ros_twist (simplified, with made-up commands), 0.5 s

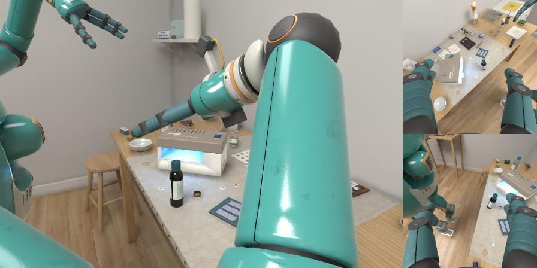R 384 -175 1105, -14 86 -50, 98 20 6, 126, tips 0 -75 146, 12 74 147, -12 74 147. L 396 218 1242, 60 -49 -63, -75 -63 -23, 126, tips 0 75 145, 12 -74 147, -12 -74 147. Base. Camera 174 -540 1226, 55 77 -33, 81 -58 1

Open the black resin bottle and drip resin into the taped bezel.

right_twist: {linear: {x: 0.000, y: 0.000, z: 0.000}, angular: {x: 0.00, y: 0.00, z: 0.00}}
right_gripper: {position: 0.126}
right_thumb: {thumb_x: 0.000, thumb_y: 0.000, thumb_z: 0.000}
right_index: {index_x: 0.000, index_y: 0.000, index_z: 0.000}
right_middle: {middle_x: 0.000, middle_y: 0.000, middle_z: 0.000}
left_twist: {linear: {x: 0.000, y: 0.000, z: 0.000}, angular: {x: 0.00, y: 0.00, z: 0.00}}
left_gripper: {position: 0.126}
left_thumb: {thumb_x: 0.000, thumb_y: 0.000, thumb_z: 0.000}
left_index: {index_x: 0.000, index_y: 0.000, index_z: 0.000}
left_middle: {middle_x: 0.000, middle_y: 0.000, middle_z: 0.000}
cmd_vel: {linear: {x: 0.061, y: -0.007}, angular: {z: 0.580}}
